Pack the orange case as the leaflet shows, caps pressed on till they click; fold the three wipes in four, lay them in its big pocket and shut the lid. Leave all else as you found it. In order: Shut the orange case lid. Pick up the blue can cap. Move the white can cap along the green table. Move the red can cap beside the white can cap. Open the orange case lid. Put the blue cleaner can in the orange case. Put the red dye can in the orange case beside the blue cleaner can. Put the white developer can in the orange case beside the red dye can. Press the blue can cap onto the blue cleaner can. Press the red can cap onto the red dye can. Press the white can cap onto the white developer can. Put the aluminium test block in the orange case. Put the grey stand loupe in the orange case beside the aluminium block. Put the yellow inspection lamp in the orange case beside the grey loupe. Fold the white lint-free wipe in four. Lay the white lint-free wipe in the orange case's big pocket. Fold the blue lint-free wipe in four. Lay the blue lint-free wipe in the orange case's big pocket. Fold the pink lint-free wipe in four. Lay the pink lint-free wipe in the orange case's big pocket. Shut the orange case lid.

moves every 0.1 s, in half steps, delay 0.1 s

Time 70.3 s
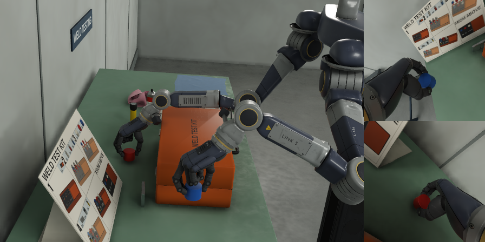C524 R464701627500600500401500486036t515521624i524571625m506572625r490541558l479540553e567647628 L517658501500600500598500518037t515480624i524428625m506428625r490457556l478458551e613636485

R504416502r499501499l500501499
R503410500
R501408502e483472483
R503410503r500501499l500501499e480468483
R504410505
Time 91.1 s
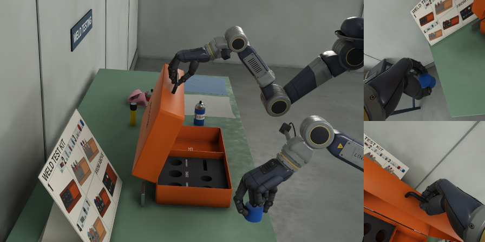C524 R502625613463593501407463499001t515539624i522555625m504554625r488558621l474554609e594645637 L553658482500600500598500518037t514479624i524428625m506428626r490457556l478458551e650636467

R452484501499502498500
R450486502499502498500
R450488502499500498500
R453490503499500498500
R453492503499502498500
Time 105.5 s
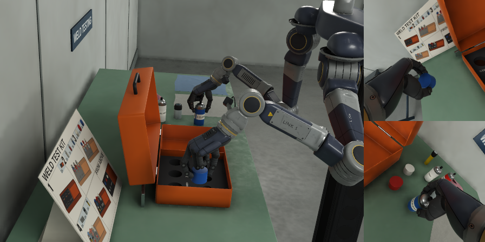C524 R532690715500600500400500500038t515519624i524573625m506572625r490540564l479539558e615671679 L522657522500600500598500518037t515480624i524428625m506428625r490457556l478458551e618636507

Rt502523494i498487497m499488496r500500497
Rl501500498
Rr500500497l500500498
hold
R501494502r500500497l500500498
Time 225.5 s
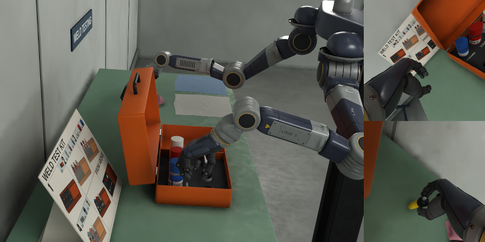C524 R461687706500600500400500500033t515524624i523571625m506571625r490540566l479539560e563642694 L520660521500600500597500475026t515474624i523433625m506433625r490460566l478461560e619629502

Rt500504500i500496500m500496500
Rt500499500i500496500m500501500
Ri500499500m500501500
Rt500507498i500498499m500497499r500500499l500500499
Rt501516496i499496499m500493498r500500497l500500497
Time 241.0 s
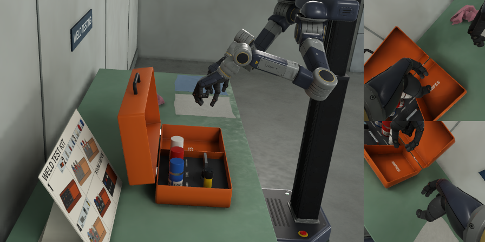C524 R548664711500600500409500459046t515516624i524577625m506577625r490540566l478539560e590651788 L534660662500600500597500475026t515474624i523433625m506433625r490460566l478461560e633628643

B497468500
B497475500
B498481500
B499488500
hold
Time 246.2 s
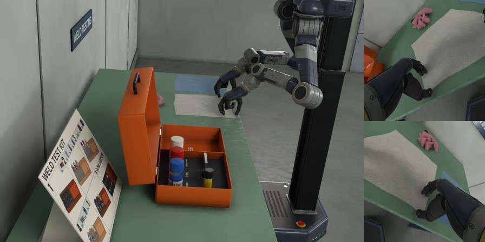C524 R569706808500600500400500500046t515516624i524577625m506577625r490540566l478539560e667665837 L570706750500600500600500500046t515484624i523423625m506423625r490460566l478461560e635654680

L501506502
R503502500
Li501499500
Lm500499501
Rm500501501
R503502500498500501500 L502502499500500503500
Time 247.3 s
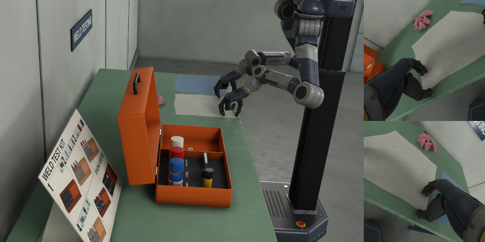C524 R569707808497600500400497500046t515517624i524577625m506578626r490540566l478539560e669664837 L570707750496600501600504500046t515484624i524422625m506422626r490460566l478461560e636653680

Rt500504500i500496500m500495499 Lt500496500i500504500m500505499
Rm500494499 Lt500495500i500505500m500506499
Ri500496500
Rt500504500i500496500m500495500 Li500504500m500505500
Rt500504500i500496500m500496500 Lt501495500i500504500m500504500
Rt500505500i500496500m500496500 Li500504500m500504500
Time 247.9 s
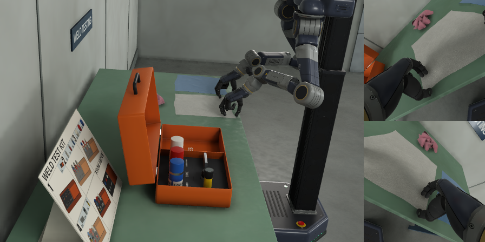C524 R569707808497600500400497500040t515518624i524573625m506572625r490540566l478539560e669664837 L570707750496600501600504500040t514483624i524428625m506429625r490460566l478461560e636653680

Rt501500500i500496500m500496500 Lt501500500i500504500m500504500
Ri500496500m500496500 Li500504500m500504500
Rt500499500i500496500m500496500 Li500504500m500504500
Ri500496500m500496500 Li500504500m500504500
Ri500496500m500496500 Li500504500m500504500
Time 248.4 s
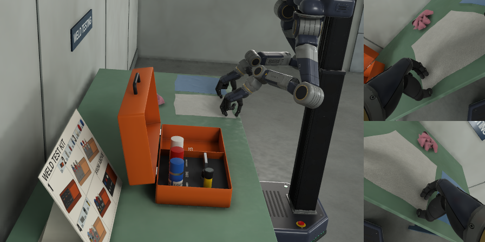C524 R569707808497600500400497500034t515517624i524566625m506565625r490540566l478539560e669664837 L570707750496600501600504500034t515483624i524434625m506435625r490460566l478461560e636653680

Ri500496500m500496500 Li500504500m500504500
Ri500496500m500496500 Lt500499500i500504500m500504500
Ri500496500m500496500 Li500504500m500504500
Ri500496500m500496500 Li500505500m500504500
Ri500495500m500496500 Li500505500m500504500
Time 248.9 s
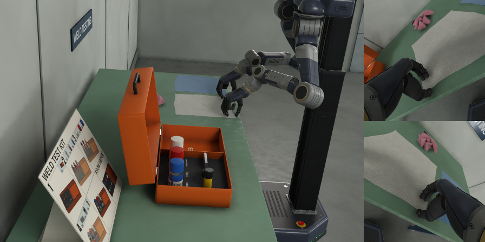C524 R569707808497600500400497500028t515517624i524560625m506559625r490540566l478539560e669664837 L570707750496600501600504500028t515484624i524440625m506441625r490460566l478461560e635653680

Ri500495500m500496500 Li500505500m500504500
Ri500495500m500496500 Li499505500m500505500
Ri500495500m500496500 Li499505500m500505500
Rt500504500i500498500m501500500 Lt501493500i499501500m500501500
Rt501511499i499497499m500498499r500500499l500500499 Lt501484498i499505498m500504498r500500498l501500498
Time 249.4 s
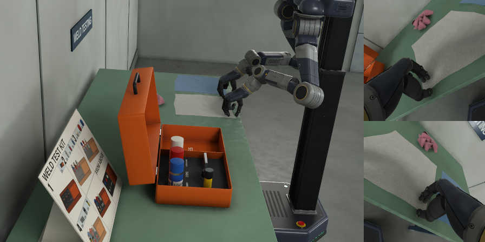C524 R569707808497600500400497500021t515517624i524553626m506553625r490540566l478539560e669664837 L570707750496600501600504500021t515483624i524447626m506448625r490460566l478461560e635653680

Rt502521497i498493497m500494497r500500497l501500497 Lt502475495i498509496m499508495r500500497l501500497
Rt503529493i497489495m499489494 Lt503471492i497512495m499511494
Rt502525493i498489496m499489495r500500497l501501497 Lt502479494i498510497m499509496r500500497l501500497
Rt501516494i498492497m499491496r500500497l501501497 Li498508497m499506498r500500497
Rt501513495i498491497m499494498 Lt502486495i498509496m499506498l500500498
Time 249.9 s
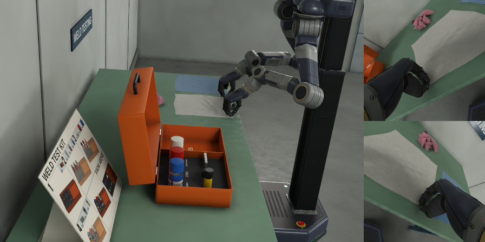C524 R569707808497600500400497500000t516538621i522546623m506545621r490540563l479539557e670664837 L570707750496600500600504500000t516463621i522455623m506456621r490460563l479461556e636653680

Rt502514495i497490496m499493498r500500497l500500498 Lt499502503i501498501m501497504r500500505l500500504
Rt502515495r500500497l500500498 Lt500501503
Rt500499503i501502501m501504504r500500506l500499505 Lt500499503l500500504
Rt499500503 Lt500497501
Rt499501502 Lt500496501
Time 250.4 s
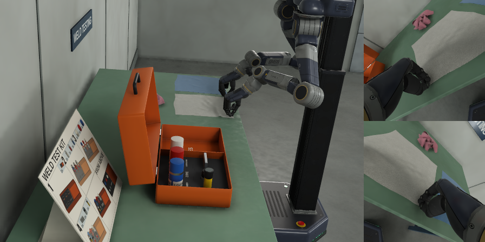C524 R569707808496600500400496500000t516538622i524545624m506542622r490540560l479540554e670663837 L570707750496600500600504500000t515463624i524452625m506455625r490460566l479461559e636653680

Rt499504501i499499500l500500502 Lt500495500
Rt499505500 Lt499494500
Rt499505500 Lt500492499i500502499
Rt499507499
Rt499507499 Lt500490497i499504499m499504498r500500499
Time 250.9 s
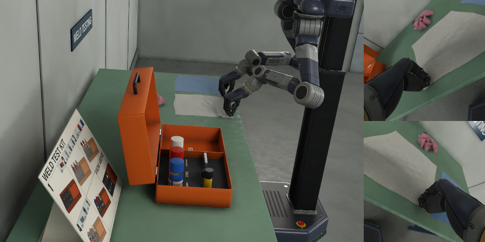C524 R569707808496600499400496500000t516540625i524549625m506547625r490540566l479539560e670663837 L570706750496600501600504500000t515460626i524451625m506453626r490460566l479461559e636653680

Rt499507499i499498500 Lt501481492i497508497m499509495r500500497l500500498
Rt500512495i497494498m500495497r500500498l500500499 Lt502473487i495512495m498513492
Rt501522490i496489495m499490494r500500497l500500497 Lt502473487i495513494r500500497l501500497
Rt502527486i495486493m498487492l501500497 Lr500500497
Rt502527487m498488493r500500497 Lt502475488l501499497
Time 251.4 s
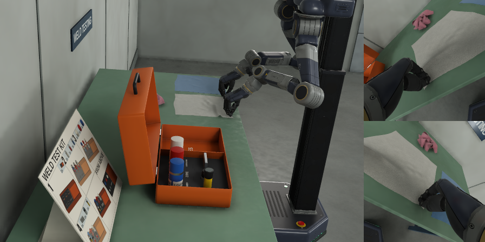C524 R569707808496600499400496500000t516542625i524549625m506547625r490540565l479539559e670664837 L570707750496600501600504500000t516456624i524450626m507455624r490460563l479461557e636653680

Rr500500497l501501497 Lr500500497
Ri495490495 Lr500500497l500500498
Ri495491496r500500497 Ll500500498
Ri496489495r500500497l500500498 Lr499499497l500500498
Ri500486494l500500498 Ll500499498
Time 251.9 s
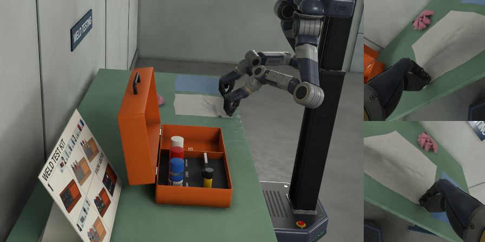C524 R569707808496600499400496500000t515543624i520549625m506543624r491540561l479540554e670664837 L570707750496600501600504500000t516456624i525452625m506455624r491460559l479460554e636653680

Rr499501497l500500498 Ll500499498
Rl500501498 Lr500499499
Lr500499499l500499499
Rr500501499l500501499 Lr500499499
Rr500502499l500501499 Lr500499499
Lr500498499
hold
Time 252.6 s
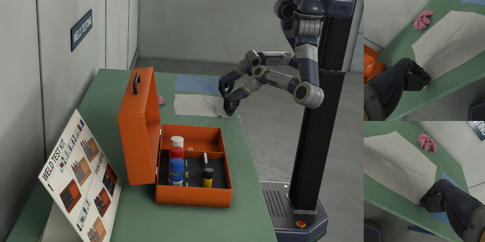C524 R569707808496600499400496500000t514542625i518549625m506543623r490542556l478541551e670664837 L570707750496600501600504500000t516456624i525452625m506455624r490458556l478458551e636653680

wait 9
Lm498510494
Rt503518492i503490496m500500498r500500501l500500501 Lt501484493i496505498m499502497r500501501l500500501
R500504500t501495499i504504500m502518502r500499504l501499503 Lt499507499i500490501m501485501r500500504l500500503
R498504501t501479500i503523501m501533503r500498508l501498507 L497504500t499524501i500476502m502473502r500504507l501503506
Rt500476501i503528500m502532503r500499505l500498505 Lt499528501i500472500m501472502r500502508l501502504
Rt499472501i501526500m499521501l500499503 Lt499529501i500472499m499481500l500501503
R503504500t499476500i501519498m499512499r500500502l500500502 Lt499523499i497479496m499488499r500500504l500500502
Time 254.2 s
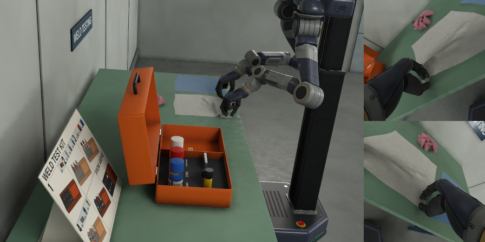C524 R568707808496600499400496500022t516531624i522566626m507570626r490541562l479540556e669664837 L569707750495600501600505500021t516469624i525434626m508432626r490460562l479461556e636653680

Rt499480499i500506499m499505499 Lt499520499i499494499
Rt500485499i500501500m500502500 Lt499516499i500501501l500500502
Ri500497501r500500502l500500502
Rt500495500 L503504500498500501500
Rt500499500m500499500r500499501 Lt500503500l501500501
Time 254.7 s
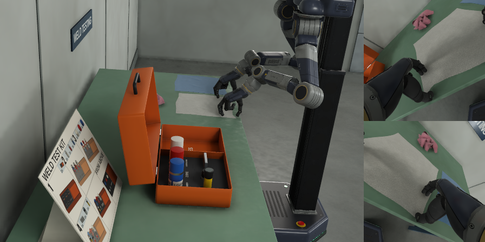C524 R569707808497600500400497500060t515506623i524581625m507580625r490541565l478539558e669664837 L569707750496600501600504500057t515492623i524419625m507420625r490460566l478460559e635654680

Rt500504501i500497500m500497499 Lt500501501
Rt501517500i500493499m499492498r500500498l501500498 Lt500499501l501501501
Rt502528498i499488498m499488497r500500497 Lt500498501
Rt502527497i499488498m499488498r500500497l501500497 Lt499497501
Rt500497501i500506501m500507502r500500502l500500501 Lt499497501
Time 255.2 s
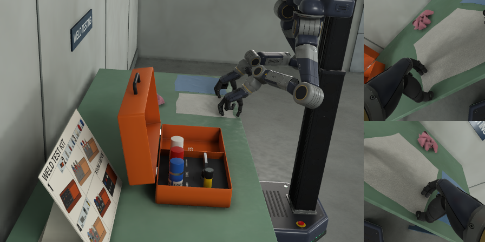C524 R569707808497600500400497500041t515517624i523573625m506573624r490540564l479539558e669664837 L570707750496600500600504500056t515492624i524420625m507420625r490460566l479461560e635654680

Rt499484502r500500502 Lt500496501
Rt498479503 Lt500495501
Rt498483501r500500501 Lt500494501
Rt499487501 Lt500494500
Lt500493500
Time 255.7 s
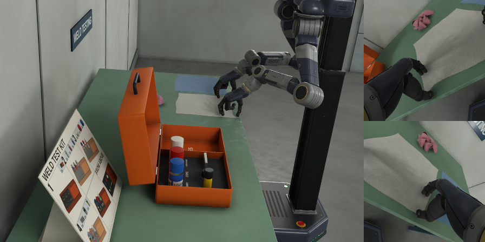C524 R569707808497600499400497500050t515514624i523579626m506579626r490540565l479539559e669664837 L570706750496600500600504500055t515490625i524420625m507420625r490460566l479461560e635654680

Rt500495500 Lt500493500
Rt500498500 Lt500492500
Rt501501500
Rt501502500 Lt501491499
Rt501503500 Lt501491499
Rt501504500 Lt501491499
Rt501505500
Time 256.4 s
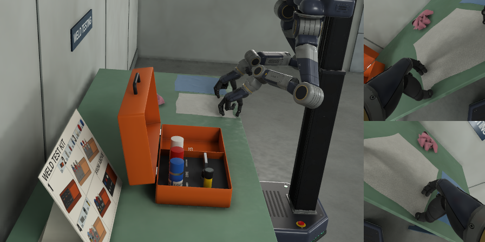C524 R569707808497600500400497500056t514508625i523579626m506580626r490540566l479539559e669664837 L570706750496600500600504500050t515486624i524420625m507420625r490460566l479461560e635654680

Rt501506500
Rt501507500
Rt501507500
Rt501507500 Lt500496500
R498506501t501507499 Lt500497500
hold
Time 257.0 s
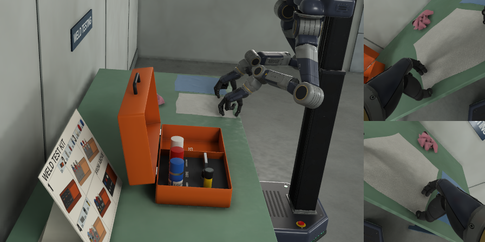C524 R569707808497600500400497500051t515513624i523579626m506580626r490540566l479539559e669664837 L570707750496600500600504500048t515483624i524420625m507420625r490460566l479461560e635654680

R496506501 L497506500t500498500
Rt501503500
L497506500t500499500
R497504500t501501501 L496506498
R496504501
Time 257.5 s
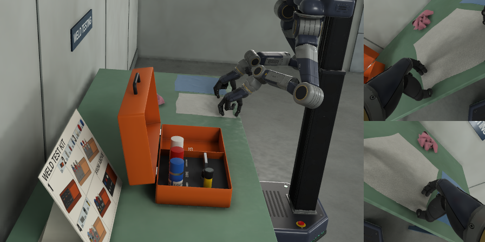C524 R568707808497600500400497500048t515517624i523579626m506580626r490540566l479539559e669664837 L570707750496600500600504500049t515485624i524420625m507420625r490460566l479461560e635654680

Rt501500501 L496506498
Lt500498500
R497506500t500501500 L497506500
L497504500
R498506501t500501500 L496504498
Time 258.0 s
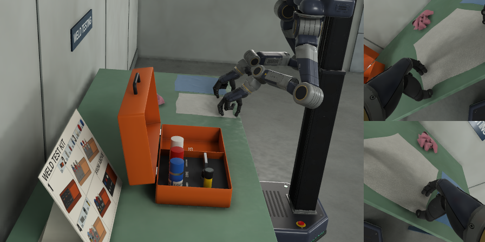C524 R568707808497600500400497500050t515515625i523579626m506580626r490540566l479539559e668664837 L569707750496600500600504500051t515486624i524420625m507420625r490460566l479461560e635654680

R498506501
R496506501t500501500 L496504498
Lt501497500
L497504500
R498506501
Rt500503500
